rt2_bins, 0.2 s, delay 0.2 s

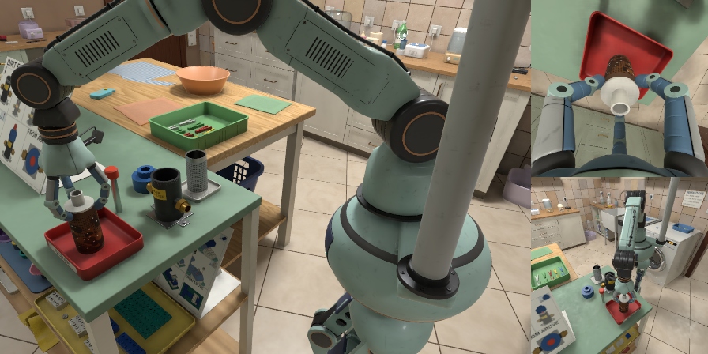R 581 242 957, -1 0 -100, -90 43 1, 50, tips 0 -32 146, 28 17 146, -29 17 146. Base. Camera 52 662 1391, 26 -81 -52, -94 -34 5

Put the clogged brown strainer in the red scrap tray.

0 128 128 128 128 128 128 148 128 124 128 131 130 128 125 130 128 128 128 128
